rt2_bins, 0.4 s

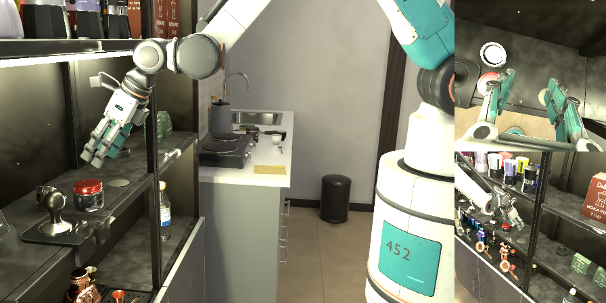R 574 -507 100, 37 -37 -85, -71 -71 0, 65. Camera 867 390 350, -56 -78 -27, -81 58 1

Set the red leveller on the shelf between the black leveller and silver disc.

0 166 171 125 127 127 131 110
